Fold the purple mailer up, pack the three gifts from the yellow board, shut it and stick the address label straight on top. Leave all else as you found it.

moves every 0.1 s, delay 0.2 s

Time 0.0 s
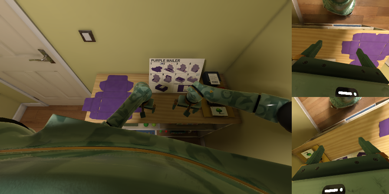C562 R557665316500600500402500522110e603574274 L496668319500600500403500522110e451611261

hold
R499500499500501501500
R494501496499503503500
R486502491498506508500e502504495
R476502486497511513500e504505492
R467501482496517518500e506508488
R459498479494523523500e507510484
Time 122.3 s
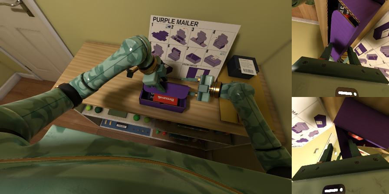C562 R543617329422543545490562422054e599600234 L521608323551586499522488597047e431591300

R533482482 L499506497505500499500
R544478480 L500506498506500499500
R542480484e524483483 L500508498507500498494
R527487491 L500511499510500498500
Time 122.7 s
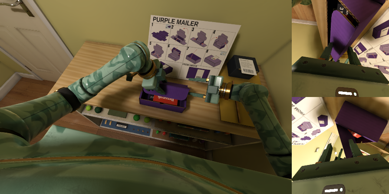C562 R552613324422543545490562422054e604597230 L520610322552585505522481596048e429593298

L499514499513499497490e495517476
L499515499516499497500
L499515499517499496500
L499513498516500497490
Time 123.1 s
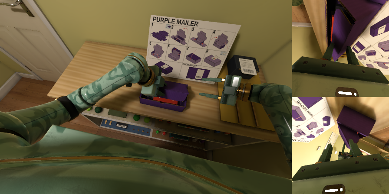C562 R561608321422543545490562422054e611592225 L520614321555581518520466592039e427598291

L499511497514500497490
L500507498509500498505
hold
hold
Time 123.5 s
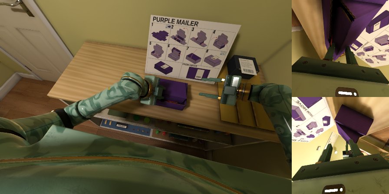C562 R561608321421543544490562422054e611592225 L520619320559573534518447583033e423603281

R515500501503506496476 L500501497495502501504
R530501502506511492500 L499502494489503503520
R538501502507513490500 L498504492488502503500
R538501503508514490500 L498506491490501502500
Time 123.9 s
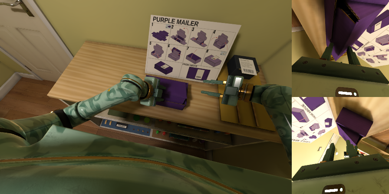C562 R565608321426545550488564424030e612592223 L520620319559575530520450584057e422603280

R538502503508515490500 L498509492491501502500
R536502502507514490500 L498511493492500502500
R537502503507514489500e493504483 L499511496493500502500
R537501503508514489500 L500511497493500502503
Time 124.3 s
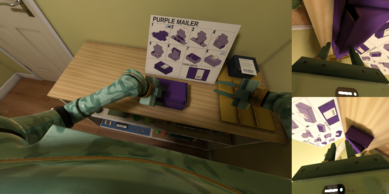C562 R581609322444548568484574435030e613591214 L519622316557580518523463590060e423602283

R537501503508514490500 L500509498493500502500
R537502503507514490500 L500509499493500502500
R538502503507515490500 L500507500
R538502503508515490500e481514493 L500503501
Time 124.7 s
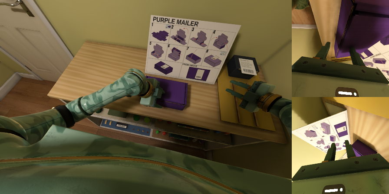C562 R596609324466547582484583446030e610592208 L519627315555583511524473593063e424601284

R537502502508514490500e479516496 L497484504
R537503502507514490500 L495467510501500500500
R537502503507515489500 L497467525502500500500
R538502504507514490500 L501479539503500500460e509487521
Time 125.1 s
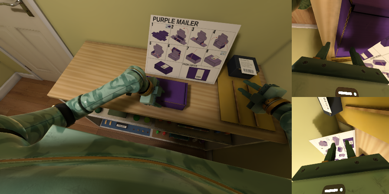C562 R612610324489540591487590459030e603597205 L518623316554584509524475594063e424601286

R543503506505510493500 L504488548503500499460e513488519
R546504511503505497500 L505492550502500499460e514488518
R537506525 L505494550502500499469e515487518
R522509536 L505494550503500499500e517487517
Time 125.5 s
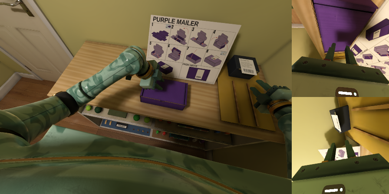C562 R629611327508533594492594468030e599600206 L519615332554583511524472593022e427595294

R509506528 L504494550503500499500
L504494549503500499500
L504493545503500499500
R499499499 L504493541503499500500
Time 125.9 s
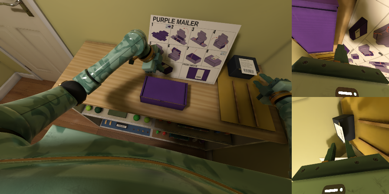C562 R638614337509532594492595469030e606597218 L521613353555582513524469592000e434589302

L503496529503499500500
L501498515
L500499505
hold
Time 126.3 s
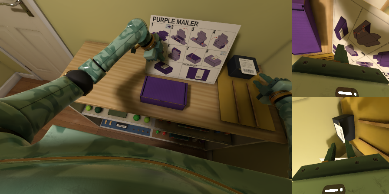C562 R637614337509532594492595468030e605597218 L522611367556582516524466591000e441582308

hold
hold
R501510506
R503519512
R504521518
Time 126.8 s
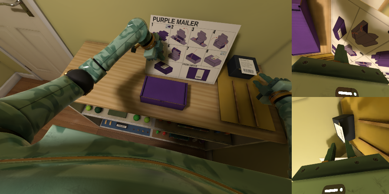C562 R637614337509532594492595468030e605597218 L523611368556581517523466591000e442582309

R503515521500499500500e498500525
R502508523
R502502522
R501500518
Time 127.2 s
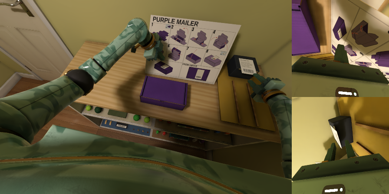C562 R639621344509532594492595469030e605597226 L522611368556581517523466591000e442582309

R501500511
R500500505
hold
hold
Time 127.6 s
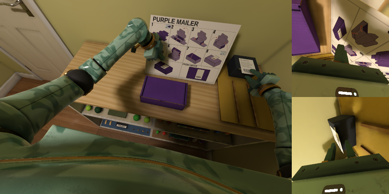C562 R640622352508532594492595468030e605596235 L522611368556581517523466591000e442582308

hold
hold
R500499500500500500470
hold
hold
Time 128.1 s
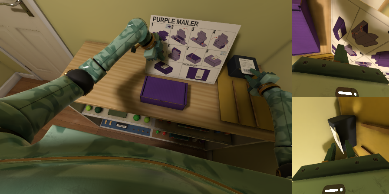C562 R640622352508532594492595468030e604596235 L522611368556581517523466591000e442582309

R500504499
hold
hold
hold
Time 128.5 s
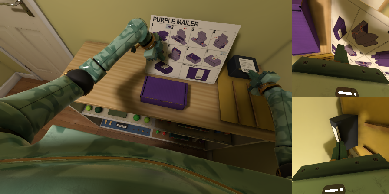C562 R640620353509531595493595470001e605596236 L523611368556581517523466591000e442582309

hold
R500502499
R500497499
R500489498
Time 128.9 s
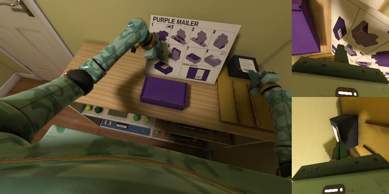C562 R640620353509530595493595470001e605596235 L523611368556581517523466591000e442582309

R500477498
R500470497
R499469497
R499477497
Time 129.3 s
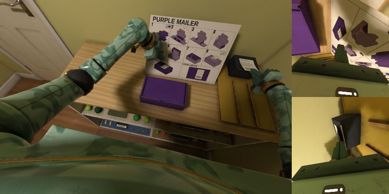C562 R640616352509532594493595469000e606595234 L522611368556581517523466591000e442582308

R499488498
R500496499
hold
hold
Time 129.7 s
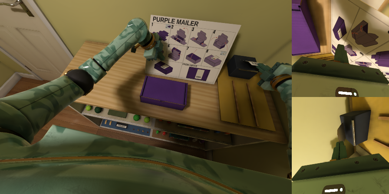C562 R639606351509532594492595468000e608594232 L522611368556581517523466591000e442582309

B496500500
B484500500
B468500499
B455500499
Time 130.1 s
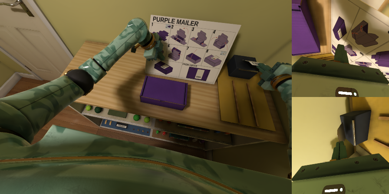C562 R639606351508532594492594468000e608593232 L522611368556581516523466591000e442582308

B448500499
B447500499
B453500499
B464500499
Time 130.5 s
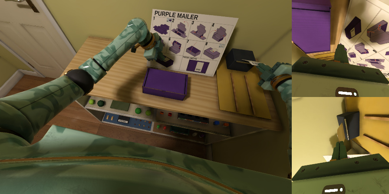C562 R640606352508532594492595468000e609593233 L523611368556581517523466591000e442582309

B480500500
hold
hold
hold
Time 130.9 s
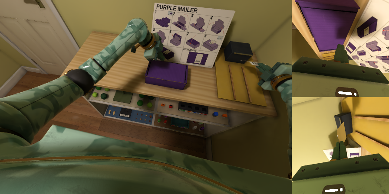C561 R640606352509532594492595469000e609594233 L523611369556581517523465591000e442582310

hold
hold
hold
R482495500495499501500
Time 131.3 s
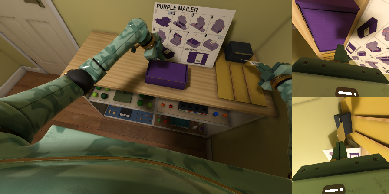C562 R640606352508532594492595468000e609593233 L522611368556581517523466591000e442582309

R465489498491498502500
R457486496490499502500e489508503
R457488496490500502500e487509507
R456489497490500502500e487507511
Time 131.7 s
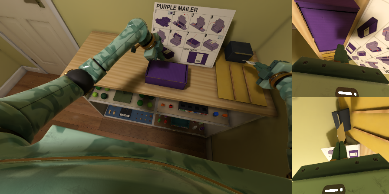C562 R632604351507538592492592462000e607594232 L522611368556581517523466591000e442582309

R457489498491500502500
R456489498492500502500
R456491498492500502500
R457493499494500501500e483506516
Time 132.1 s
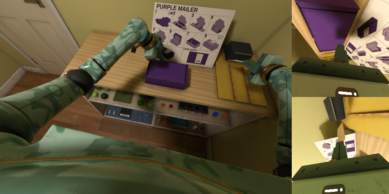C562 R615600350506550586489586450000e602598236 L523611368556581517523466591000e442582309

R457494499495500501500e479508516
R457497499
R457498500498500501500 L500499500
R457500500 L500499502
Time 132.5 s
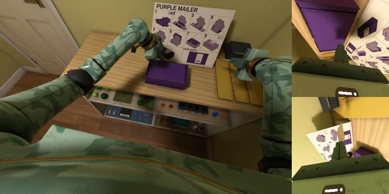C562 R597597350505558581487581443000e596600242 L523611368556581517523466591000e442582309

R457501500501500500500 L501499505
R458503500502500499500 L501499506
R458504500504500499500 L501499506
R457507501505500499500 L501500506500499500500
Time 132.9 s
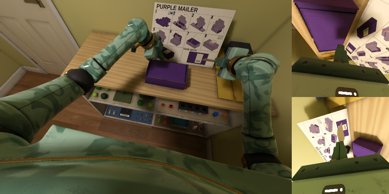C562 R579597350505559581487580442000e586603245 L523611369556581517523466591000e443581309

R458508501506500499500 L501500506
R458509501508500498500 L501500506
R458510501509501498500 L501499506
R459512502509501498500 L501499506
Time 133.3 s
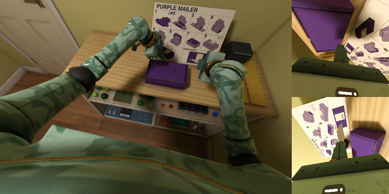C562 R562599350506553584488584447000e576607245 L523611372556581517522466591000e445580310

R459512502510500498500 L501499506500499500500
R461512502510500497500
R465511501509500498500
R476507501506500499500
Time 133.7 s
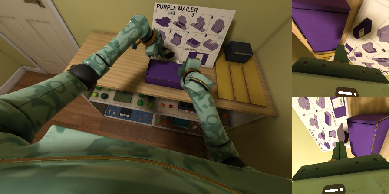C562 R544604352509542590490591459000e567610241 L524611375555581517522466591000e447578311

R488504500504500499500
R496502499
R499500499
hold
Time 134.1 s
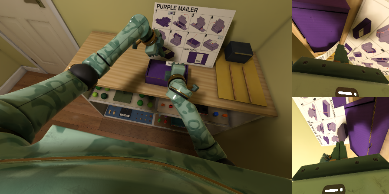C562 R534608352510533594492594468000e561611240 L524611375555581517522466592000e447578311

hold
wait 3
L499499499
hold
hold
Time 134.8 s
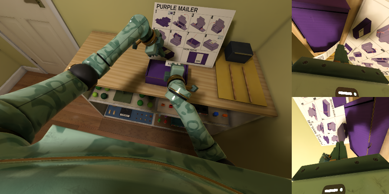C562 R534608352510532594493595468000e561611239 L524611375555581517522466592000e447578311

R501500499
R501502499 L502500499
R499517495 L511503497
R497532492 L521506494
R498533493 L527507493
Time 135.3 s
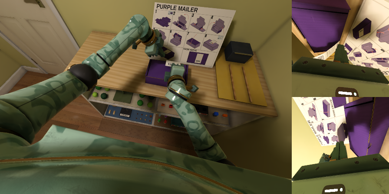C562 R534608352510532594492595468000e561611239 L524611375555581517522466592000e447578311

R499525497 L527507493
R499517499 L526507493
R499511500 L524508493
R500505499 L516515495
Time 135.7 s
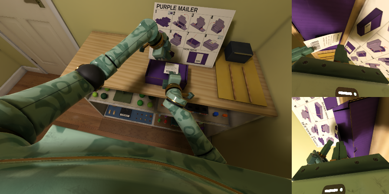C562 R533620350510532594492595469000e561612235 L533614372555582517522466592000e454578310

L506523498
R500500500 L500521499
L499515500
L500510500
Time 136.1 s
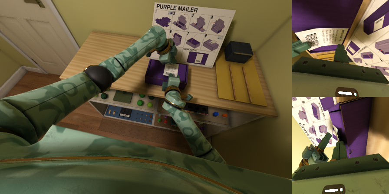C562 R533623350510532594492595469000e561612234 L540621371555582517522466592000e460578308

R500499500500500500514 L500507500
R499498500 L500507499
R499496500
R500497500
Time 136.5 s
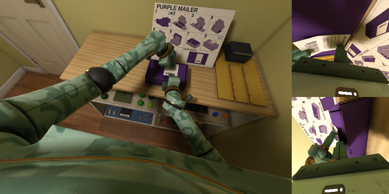C562 R533623350510532594493595469008e562612235 L540624371556581517522465591000e461579308

R501498499
R500497492
R501495484
R510491478
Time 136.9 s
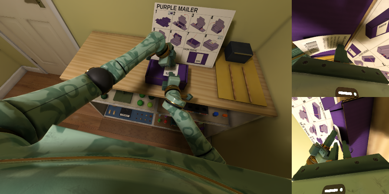C562 R533622350510532594493595468014e561612235 L540624371556581518521465591000e461579308

R523488479 L500505499
R538487486 L500500499
R549488493 L500494497
R554489498 L497491486
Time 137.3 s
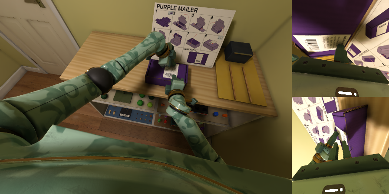C562 R537618342510532594492595468014e566612227 L540624371556581518521465591000e461579308

R554489501 L494492474
R553489506 L493499475
R552490510 L496506485
R552490514 L498510494
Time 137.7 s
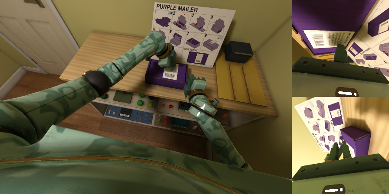C562 R558614340510532594492595468014e582609223 L539622365555581518522466591000e456583306

R549491513 L500511498
R531493508
R512497503
L499498499
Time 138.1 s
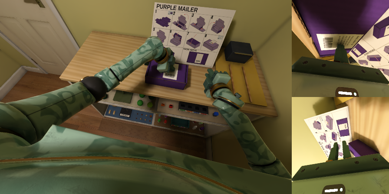C562 R579610345510532594492595468014e598602226 L538625362556581517522466591000e453586304

L499492497
L496490485
L494491474
L494500476
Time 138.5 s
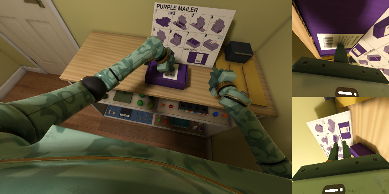C562 R582609345510532594492595468014e600600226 L538624361555581517522466591000e453586304

L497506485
L499511494
L500510498
L499506499
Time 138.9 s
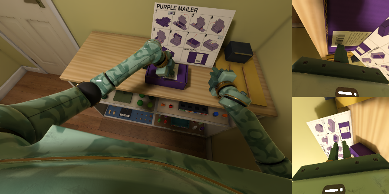C562 R582609346510532594493595468014e600600226 L536623353555581518522466591000e448590301

L499501499
L499493499
L499483500
L496470503
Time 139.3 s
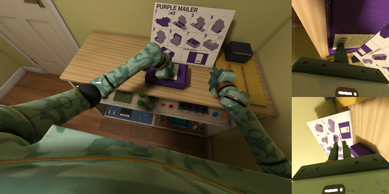C562 R582609346510532594493595468014e600600226 L536625352556581517522466591000e447591300

L490466508
L481473516
L472483524
L467490527
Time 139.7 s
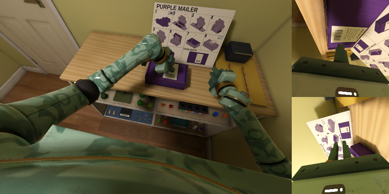C562 R582609346510532594492595468014e600600226 L534615354555581517522466591000e446588304

L466491528
L467491527
L467491527
L467491528
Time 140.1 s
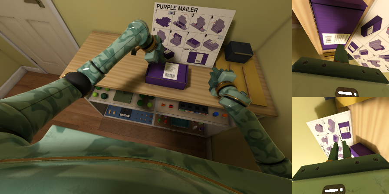C562 R582609345510532594493595468014e600600226 L521609364555581517522466591000e439583308

L469493526
L480495516
hold
R500500499
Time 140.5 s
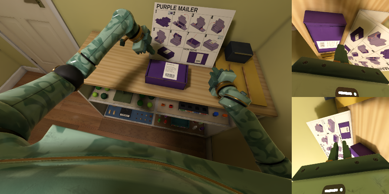C562 R582609345510532594493595468014e600600226 L508606376556581517522466592000e434578311

hold
L500500500
hold
R499500500
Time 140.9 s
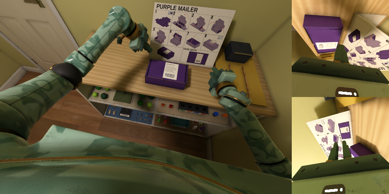C562 R582609345510532594493595468014e600600226 L506606377555581517522466592000e433578311

hold
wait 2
R500496495500500500540 L496495498500500500540
R500492492500500500540 L492490497500500500540
R500491490500500500540 L490488496500500500540
